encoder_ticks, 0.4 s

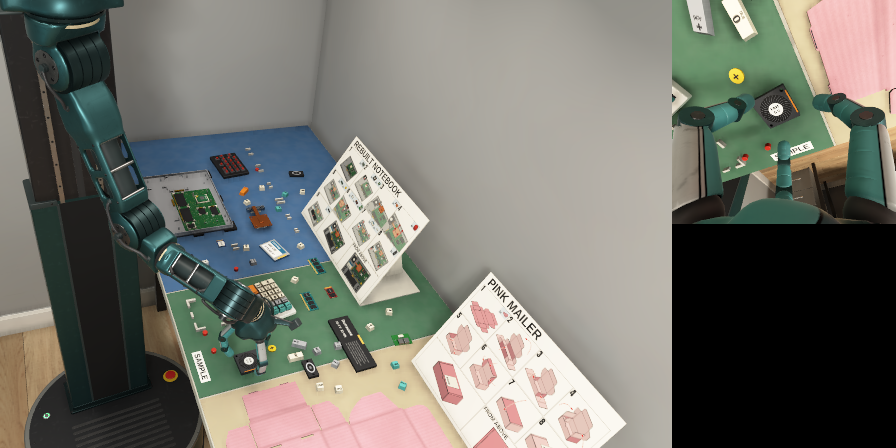R joints -29 18 69 40 -87 89, 395 252 49, 0 0 -100, 46 -89 0, 77, tips 0 -47 153, 40 23 152, -40 23 152. Torso joints 829. Base. Camera 1201 -146 1139, -65 46 -61, 48 87 14
1723,2250,2834,2504,1056,3058,77,0,-47,153,40,23,152,-40,23,152,829,0,0,2048

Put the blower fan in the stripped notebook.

1722,2250,2830,2504,1060,3056,77,0,-48,152,40,23,152,-40,23,152,829,0,0,2048
